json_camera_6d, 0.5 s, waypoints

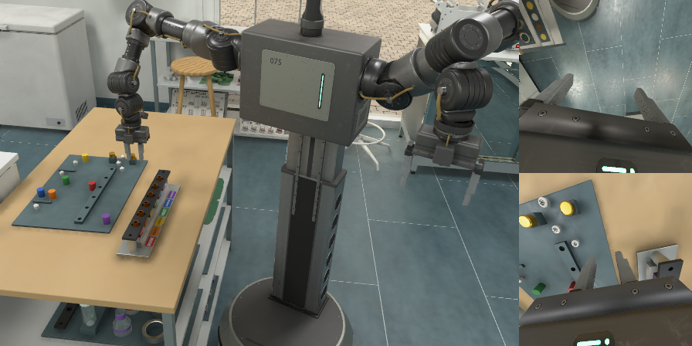R -457 -59 1770, -4 85 52, 99 9 -6, 35. L 345 32 948, -5 85 52, 89 28 -37, 110. Base. Camera 990, 4 -85 -52
{"right": {"position": [-0.457, -0.059, 1.770], "rotation": [0.098, -0.518, 0.850, 0.994, 0.085, -0.063], "gripper": 0.035}, "left": {"position": [0.345, 0.032, 0.948], "rotation": [0.461, -0.447, 0.767, 0.886, 0.276, -0.371], "gripper": 0.110}, "base": [0.000, 0.000, 0.000]}

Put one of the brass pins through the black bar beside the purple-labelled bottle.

{"right": {"position": [-0.493, -0.091, 1.857], "rotation": [0.099, -0.519, 0.849, 0.994, 0.088, -0.062], "gripper": 0.035}, "left": {"position": [0.345, 0.033, 0.948], "rotation": [0.461, -0.448, 0.766, 0.886, 0.276, -0.372], "gripper": 0.110}, "base": [0.000, 0.000, 0.000]}
